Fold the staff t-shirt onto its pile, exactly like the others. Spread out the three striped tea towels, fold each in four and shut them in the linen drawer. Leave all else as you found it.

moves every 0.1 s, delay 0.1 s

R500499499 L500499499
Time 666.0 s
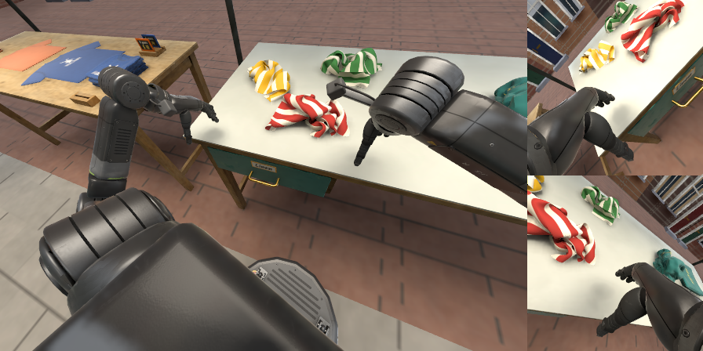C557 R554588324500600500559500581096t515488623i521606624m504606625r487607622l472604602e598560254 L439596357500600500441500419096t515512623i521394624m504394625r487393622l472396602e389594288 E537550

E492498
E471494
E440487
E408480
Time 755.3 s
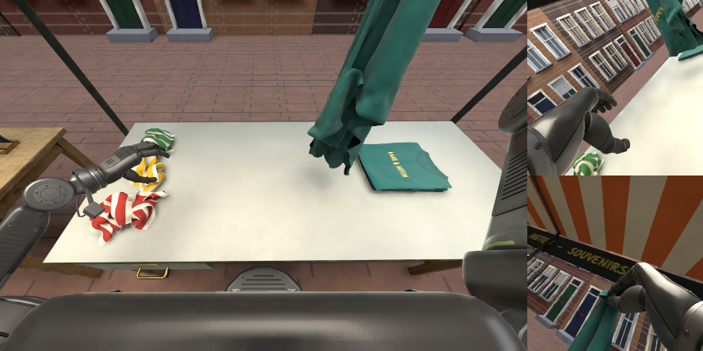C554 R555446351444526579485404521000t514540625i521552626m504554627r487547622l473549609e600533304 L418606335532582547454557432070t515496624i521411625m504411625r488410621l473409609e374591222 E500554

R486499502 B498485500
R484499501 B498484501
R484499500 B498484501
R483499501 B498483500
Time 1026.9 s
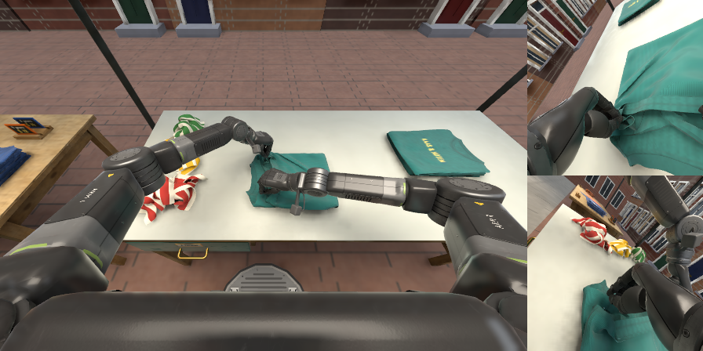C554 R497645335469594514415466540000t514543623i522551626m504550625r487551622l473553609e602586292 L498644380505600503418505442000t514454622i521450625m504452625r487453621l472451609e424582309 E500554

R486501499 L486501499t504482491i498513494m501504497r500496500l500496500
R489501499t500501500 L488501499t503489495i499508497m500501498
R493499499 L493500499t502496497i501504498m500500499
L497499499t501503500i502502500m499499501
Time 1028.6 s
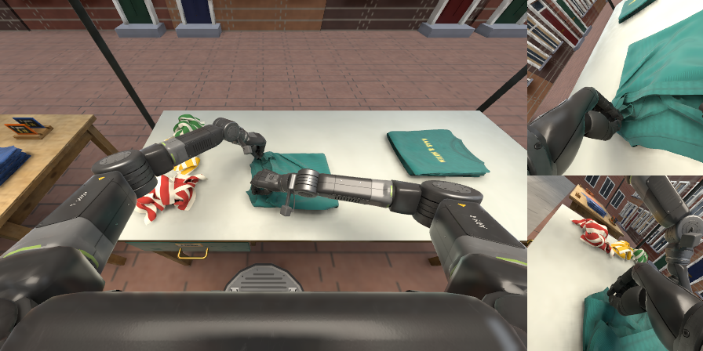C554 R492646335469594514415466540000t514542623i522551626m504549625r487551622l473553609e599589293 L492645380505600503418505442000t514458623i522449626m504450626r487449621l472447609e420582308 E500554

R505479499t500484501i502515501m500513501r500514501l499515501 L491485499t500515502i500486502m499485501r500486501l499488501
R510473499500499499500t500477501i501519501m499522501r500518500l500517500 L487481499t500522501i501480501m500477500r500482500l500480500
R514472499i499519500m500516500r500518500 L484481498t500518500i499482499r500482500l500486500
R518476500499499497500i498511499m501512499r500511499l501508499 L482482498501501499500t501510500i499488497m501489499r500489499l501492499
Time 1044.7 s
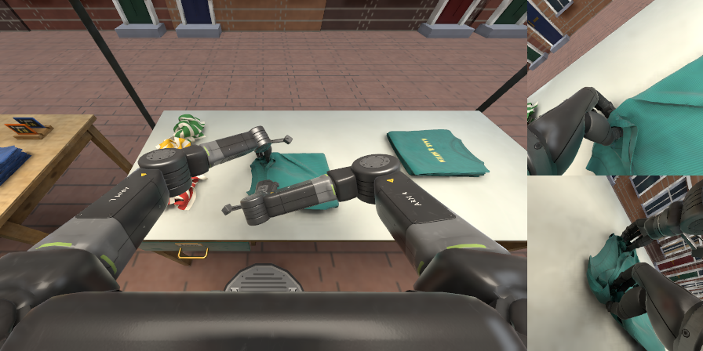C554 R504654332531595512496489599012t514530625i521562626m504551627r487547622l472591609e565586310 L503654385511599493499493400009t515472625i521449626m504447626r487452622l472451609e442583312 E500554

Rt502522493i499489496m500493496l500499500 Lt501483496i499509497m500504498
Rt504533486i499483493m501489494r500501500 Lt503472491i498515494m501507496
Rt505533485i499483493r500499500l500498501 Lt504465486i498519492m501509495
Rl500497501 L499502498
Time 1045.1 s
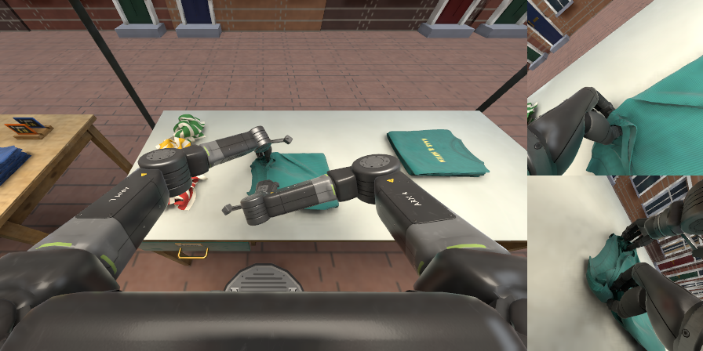C554 R504654332531595511496489599003t515535624i520556624m504551626r487548622l472589609e565586310 L503654385511599493499493400003t515468624i518450625m504450626r487452622l472451609e442583311 E500554

Li501518492m500509495
Rl501499500 Lt504467486i499518491
Li498519491m500510495
R501501498 L499500498
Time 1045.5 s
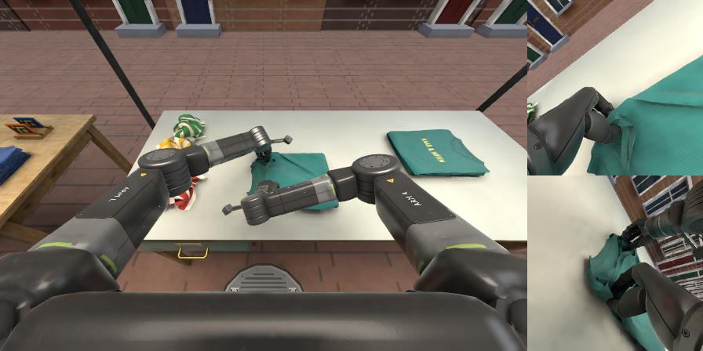C554 R504654332531594511496489599003t515535624i519555624m505551626r487547622l472587610e565586310 L503654385511599493499493400002t516466624i521450626m504450626r487452623l472451609e442583312 E500554

R502495498 L500494498
R502488498l500499500e503492503 L501487499t503467486m503510495
R502480499e504488505 L501479499
R502475499500500501500e507487505 L501475499m502511495e495485506
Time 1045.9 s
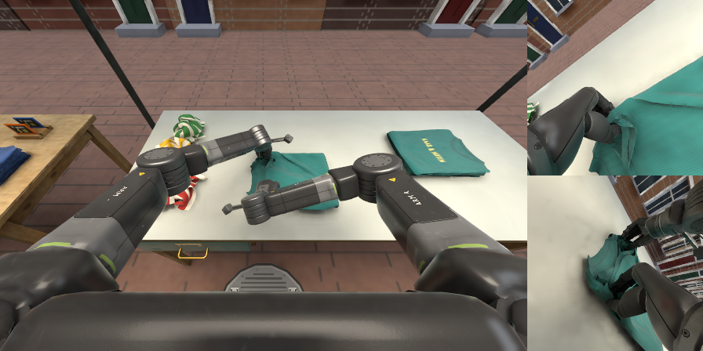C554 R504651331531595510496490599003t515536624i519555624m505551627r487547622l473586610e566584310 L504651384511599493500493400001t516466624i522449626m504450626r487452623l472451609e440581312 E500554

R503475499500500504500e513489503 L503475499500500502500
R504475499500501508500e518489501 L504476499501500505500
R505477499500501510500 L505478498501500506500t503466485
R505478500500500510500 L505478499501500506500
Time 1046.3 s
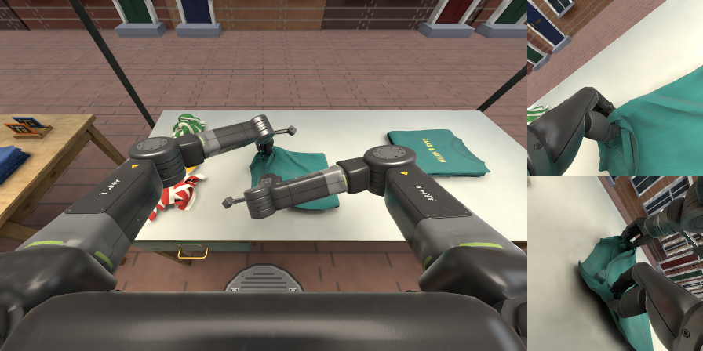C554 R505642331525596510497490599002t515536624i519555624m505551627r487547622l473586610e571580311 L504642384507600494500494400001t516466625i522449626m502451626r487452623l472451609e440576314 E500554

R505480499500500510500 L505480499501500506500
R505480499500500510500 L504480499501500507500
R505481499500500510500 L505481499501500507500
R505482499500500511500 L505481499501500506500
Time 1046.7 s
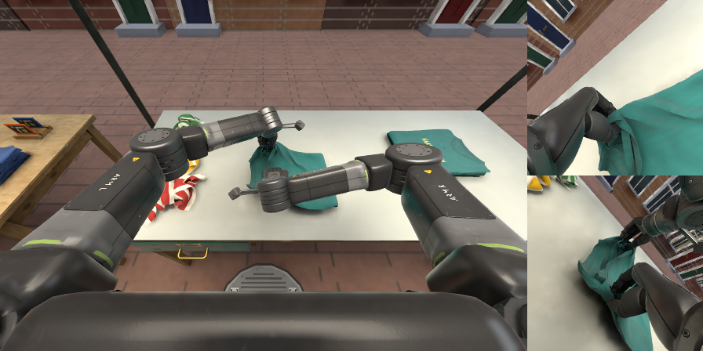C554 R507633331509599510499490599002t515536624i519555624m505551627r487547622l473586610e582576309 L506633384497600495500495400001t516466625i522449626m502451626r487452623l472451609e445570315 E500554

R506483499500500511500 L506483499500500506500
R506485499500500509500e521493492 L506484499500500506500
R504488499500500507500e516493494 L505488499501500505500
R502492500500500505500 L502492499501500503500
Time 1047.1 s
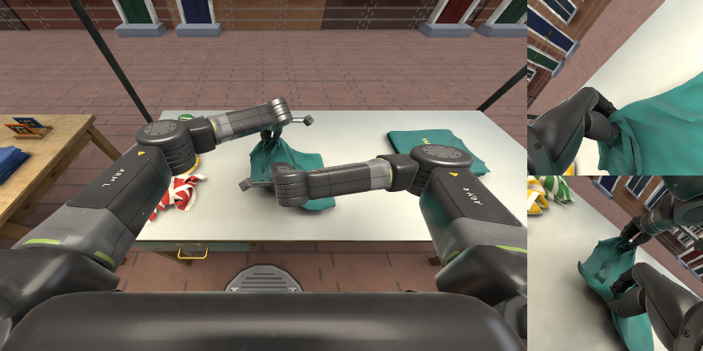C554 R509627331495599510500490599002t515536624i519555624m505551627r487547622l473586610e590574306 L508627384488599496501496400001t516466625i522449626m502451626r487452623l472451609e450566316 E500554

R501497499500500503500 L500496499
hold
hold
hold
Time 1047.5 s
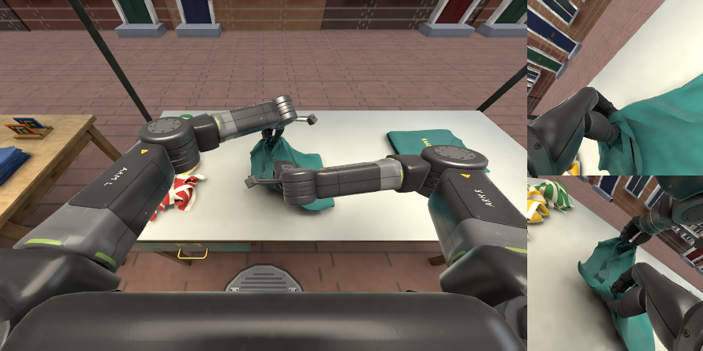C554 R509626331491599510500490599002t515536624i519555624m505551627r487547622l473586610e592574305 L509626384487599496501496400001t516466625i522449626m502451626r487452623l472451609e450566316 E500554

R499499499
hold
hold
R498499499
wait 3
R499493500500501503500 L499493500501500501500
R499486501501501505500 L499486502501500503500
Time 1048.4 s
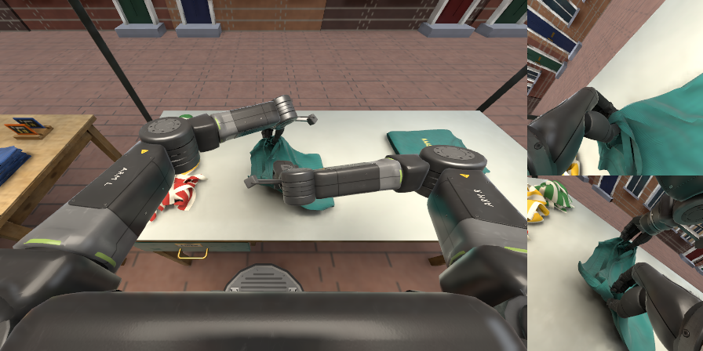C554 R509626331491599510500490599002t515536624i519555624m505551627r487547622l473586610e592574305 L509626384487599496501496400001t516466625i522449626m502451626r487452623l472451609e450566316 E500554

R500480502501500508500 L499479505502501504500
R500476502501500510500 L498475506502501504500
R499475503501500511500 L497473507502500505500
R497475503501500511500e513491494 L497474506502500505500
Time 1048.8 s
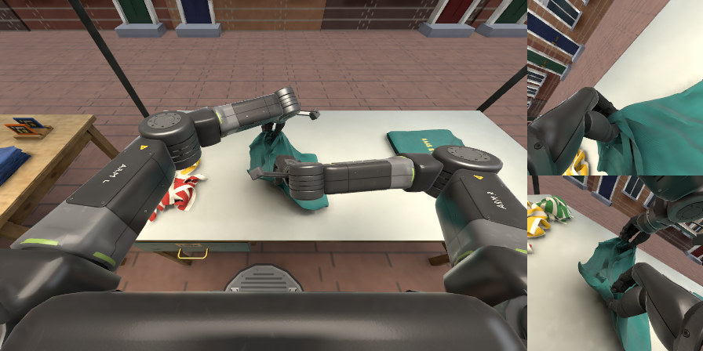C554 R508617333479597512502489599002t515536624i519555624m505551627r487547622l473586610e598572302 L508617387481598499500499400001t516466625i522449626m502451626r487452623l472451609e453561316 E500554

R496475504501500512500e512491494 L496475507502500505500
R496475504501501511500 L495475507502500505500
R496476504501501511500 L495475507502501505500
R496477503501500511500 L495476506502501504500e506484500
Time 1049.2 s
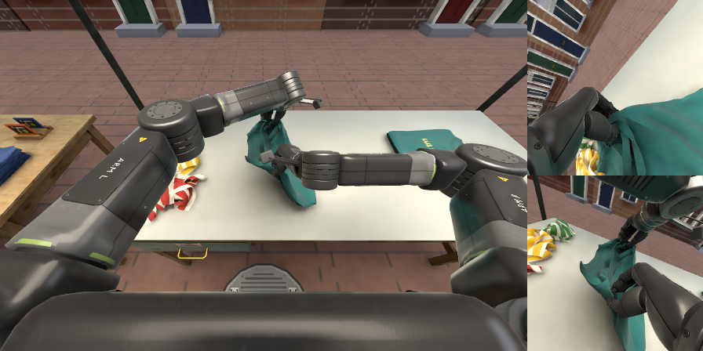C554 R507607335463592513505488599002t515536624i519555624m505551627r487547622l473586610e602569300 L506607390474596501500501400001t516466625i522449626m502451626r487452623l472451609e456555317 E500554

R495477504501500510500 L493476506502500504500
R494477504501500508500 L493476506503500504500
R493477504500500507500 L493477506502501503500
R492477505500501506500 L492476507502501503500
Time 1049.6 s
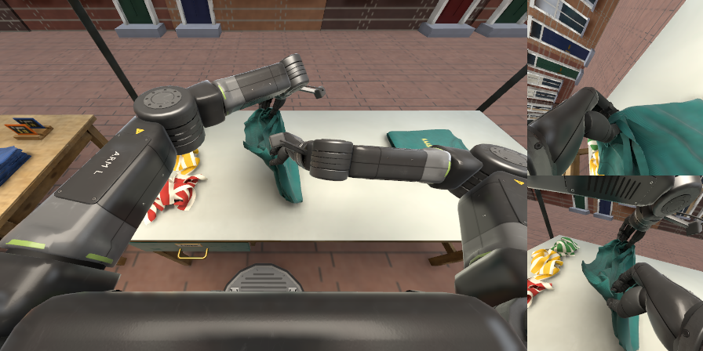C554 R505599337453587514506488599002t515536624i519555624m505551627r487547622l473586610e604568298 L504599393469595504499504400001t516466625i522449626m502451626r487452623l472451609e457551317 E500554

R491477505501501506500 L490476506503501503500
R489477505501500505500e495491506 L489477506503501502500
R488477505501500505500e494491507 L488477506502501502500
R488478505501501506500e494493506 L487477506502501503500
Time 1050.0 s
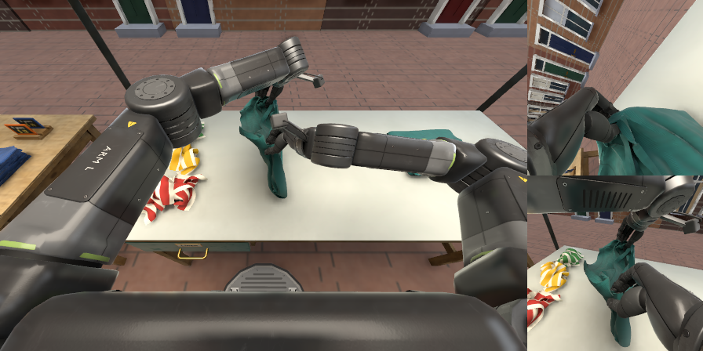C554 R501590339445582515508488599002t515536624i519555624m505551627r487547622l473586610e603565300 L501590396465593508497507400001t516466625i523449626m502450626r487452623l472451609e456546317 E500554

R487479505501501506500 L486478506502501503500
R486478505501500506500 L485477506503500503500
R485478505501500505500 L485479506503500502500
R485480505500501505500 L485479506502501502500
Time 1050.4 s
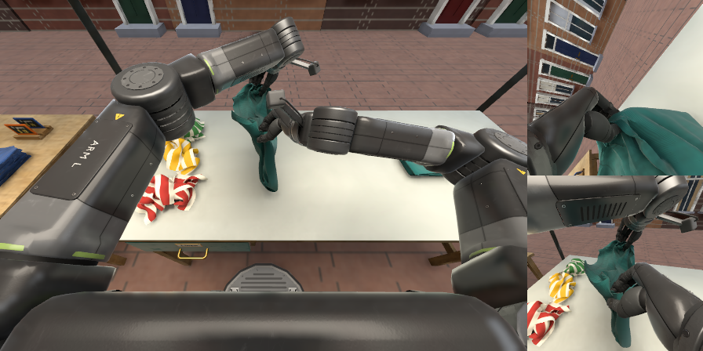C554 R495580342438577516510487599002t515536624i519555624m505551627r487547622l473586610e599562304 L495580400461591511496510401001t516466625i523449626m502450626r487452623l472451609e453541316 E500554

R487483504500501504500 L487482505502501502500
R491488503501500503500 L490487503
R495493501501500502500 L495493501501500501500
hold
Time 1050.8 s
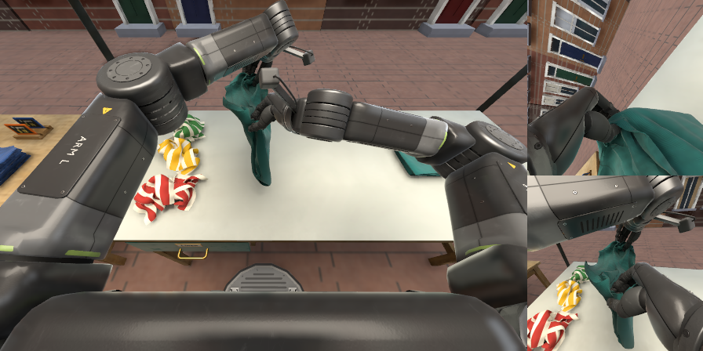C554 R491574344435574517511487599002t515536624i519555624m505551627r487547622l473586610e596562306 L491574402459590513495512401001t516466625i523449626m502450626r487452623l472451609e452539316 E500554

R499498499
hold
hold
hold
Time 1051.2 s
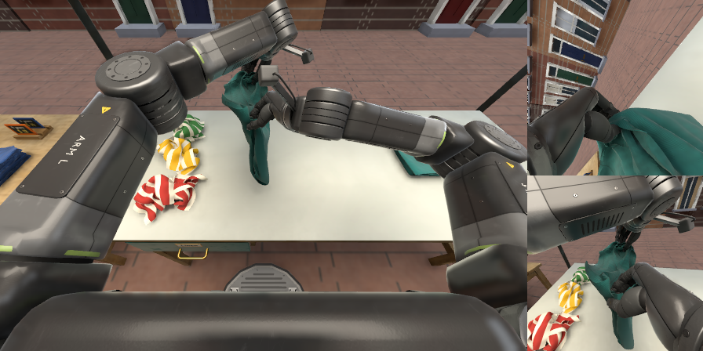C554 R490573344434573517511487599002t515536624i519555624m505551627r487547622l473586610e595562306 L490573403458590514495513401001t516466625i523449626m502450627r487452623l472451609e452539316 E500554

hold
L499498497
hold
hold
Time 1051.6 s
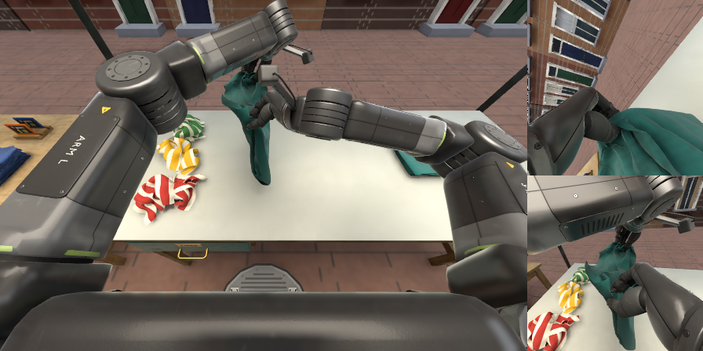C554 R490573344434573517511487599002t515536624i519555624m505551627r487547622l473586610e595562306 L490573402458590514495513401001t516466625i523449626m502450627r487452623l472451609e451539316 E500554

hold
hold
hold
hold
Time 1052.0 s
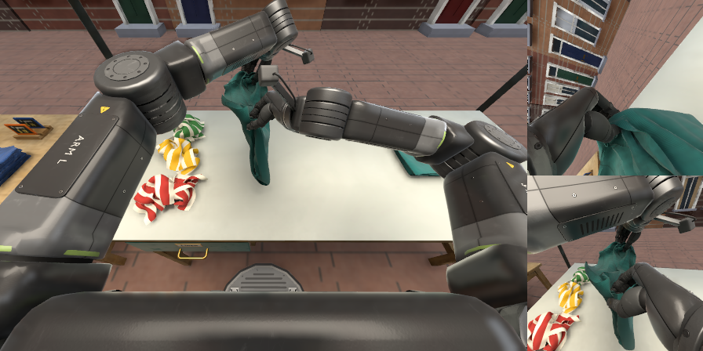C554 R490573344434573517511487599002t515536624i519555624m505551627r487547622l473586610e595562306 L490573402458590514495513401001t516466625i523449626m502450627r487452623l472451609e451539316 E500554

hold
hold
hold
hold
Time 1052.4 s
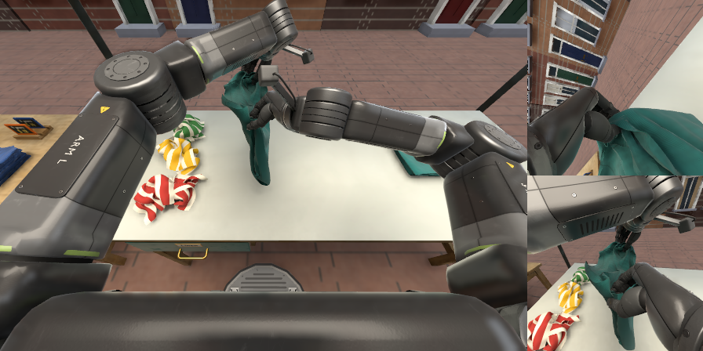C554 R490573344434573517511487599002t515536624i519555624m505551627r487547622l473586610e595562306 L490573402458590514495513401001t516466625i523449626m502450627r487452623l472451609e451539316 E500554

hold
B500496500
B501490500
B502484500
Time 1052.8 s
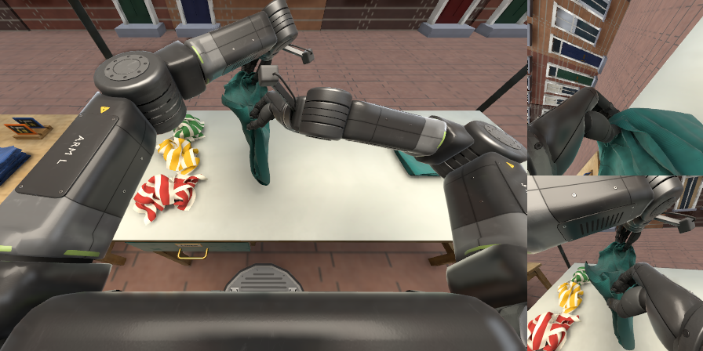C554 R491573344434573517511487599002t515536624i519555624m505551627r487547622l473586610e596562306 L490573402458590514495513401001t516466625i523449626m502450627r487452623l472451609e452539316 E500554

B503478500
B503472500
L502499499 B504467500
R502499498 B504463500
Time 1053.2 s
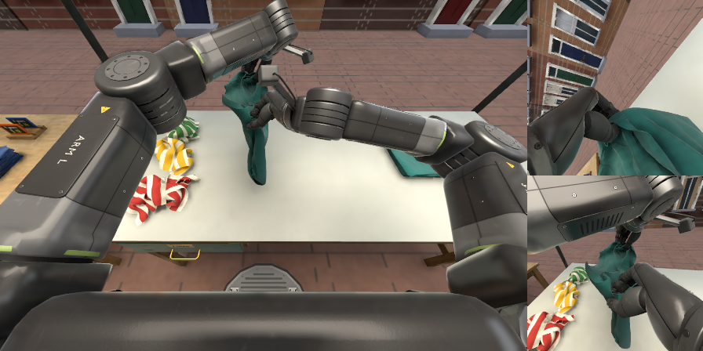C554 R491573345434573517511487599002t515536624i519555624m505551627r487547622l473586610e598562306 L490573402459590514495513401001t516466625i523449626m502450627r487452623l472451609e454539317 E500554

B505459500
B505454500
B505450500
B506446500
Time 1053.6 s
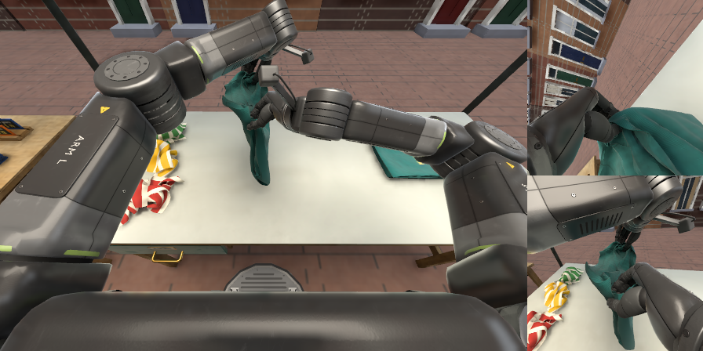C554 R491573344434573517511487599002t515536624i519555624m505551627r487547622l473586610e596562306 L490573402459590514495513401001t516466625i523449626m502450627r487452623l472451609e452539316 E500554

B507444500
B507442500
B506440500
B507437500
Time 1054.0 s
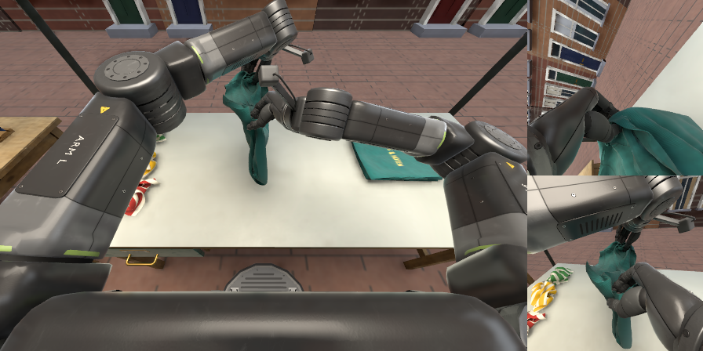C554 R490573344434573517511487599002t515536624i519555624m505551627r487547622l473586610e596562306 L490573402458590514495513401001t516466625i523449626m502450627r487452623l472451609e451539316 E500554

B507436500
B507436500
B507435500
B507437500
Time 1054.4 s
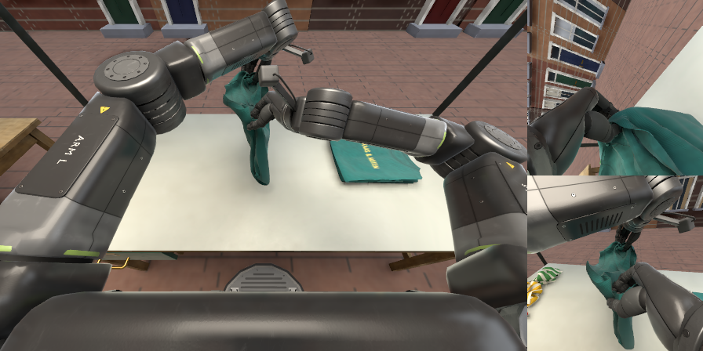C554 R491573344434573517511487599002t515536624i519555624m505551627r487547622l473586610e596562306 L490573402458590514495513401001t516466625i523449626m502450627r487452623l472451609e451539316 E500554

B507438500
B507440500
B507442500
B506445500
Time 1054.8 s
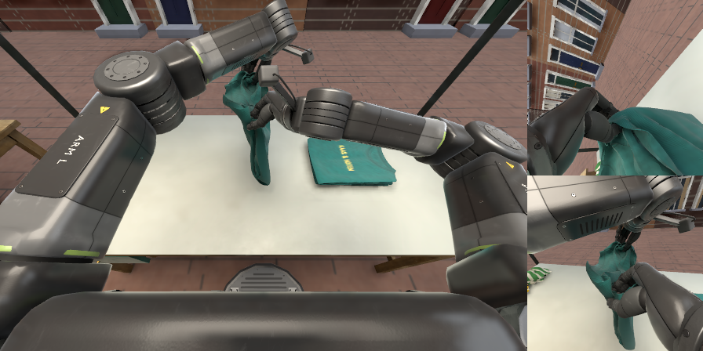C554 R490573344434573517511487599002t515536624i519555624m505551627r487547622l473586610e595562306 L490573402458590514495513401001t516466625i523449626m502450627r487452623l472451609e451539316 E500554

B506448500
B506452500
B505455500
B504459501
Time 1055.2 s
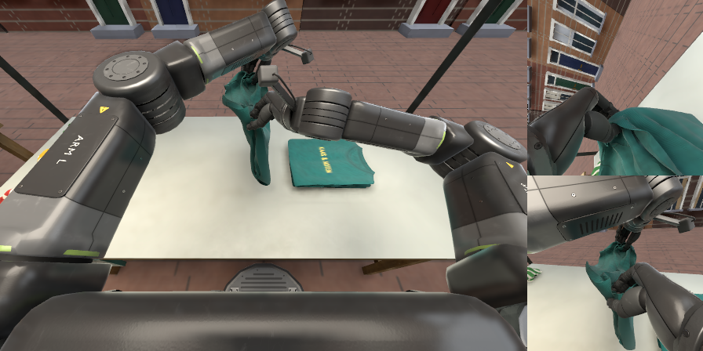C554 R490573344434573517511487599002t515536624i519555624m505551627r487547622l473586610e597562306 L490573402458590514495513401001t516466625i523449626m502450627r487452623l472451609e453539317 E500554

B504465501
B503470500
B503474499
B502480500
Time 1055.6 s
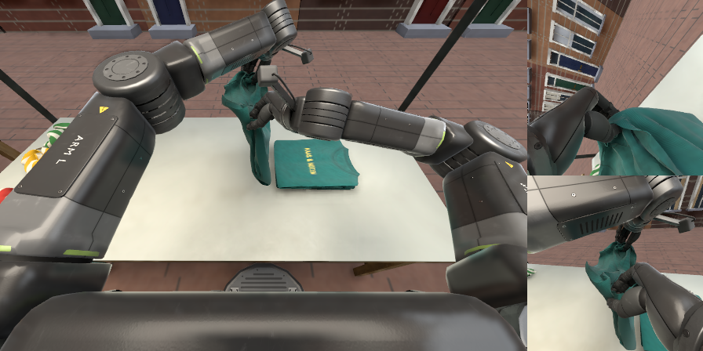C554 R490573344434573517511487599002t515536624i519555624m505551627r487547622l473586610e594562306 L490573402458590514495513401001t516466625i523449626m502450627r487452623l472451609e450539316 E500554

B502486500
B501492500
hold
hold
